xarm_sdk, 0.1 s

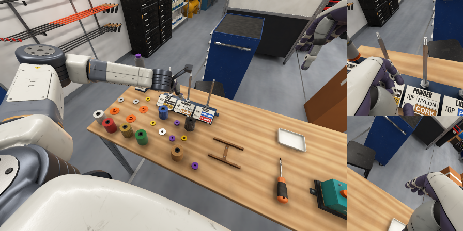R 610 -134 455, 0 0 -100, 100 0 0, 96, tips 15 -12 123, 21 106 124, 4 106 125, -13 107 122, -28 104 102. L 603 223 186, 29 -36 -89, -79 -62 0, 21, tips 16 -21 106, 17 -71 107, 6 -43 73, -10 -40 66, -21 -39 59. Base. Head 25 51. Camera 119 33 646, 57 27 -78, 43 -90 0
right.set_servo_cartesian([610.3, -134.0, 454.7, 180.0, 0.0, 90.0])
right.set_gripper_position(850)
right.move_thumb(14.9, -12.0, 123.1)
right.move_index(21.1, 105.6, 124.2)
right.move_middle(3.9, 106.3, 125.3)
right.move_ring(-12.6, 106.7, 121.6)
right.move_little(-28.2, 104.4, 102.2)
left.set_servo_cartesian([603.2, 223.0, 185.7, -179.8, -27.6, -51.9])
left.set_gripper_position(188)
left.move_thumb(16.4, -20.9, 106.2)
left.move_index(16.8, -70.9, 107.1)
left.move_middle(6.1, -43.4, 73.5)
left.move_ring(-9.7, -39.9, 65.8)
left.move_little(-21.1, -39.0, 59.1)
base.move(0.0, 0.0, 0.0)
head.move(25.3, 50.9)

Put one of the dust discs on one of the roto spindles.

right.set_servo_cartesian([610.4, -134.4, 455.2, 180.0, 0.0, 90.0])
left.set_servo_cartesian([589.3, 269.7, 161.2, -180.2, -27.0, -51.0])
left.set_gripper_position(192)
left.move_thumb(16.5, -20.7, 105.8)
left.move_index(16.9, -72.6, 107.7)
left.move_middle(6.6, -43.4, 74.0)
left.move_ring(-9.7, -40.7, 65.6)
left.move_little(-21.0, -38.8, 59.1)
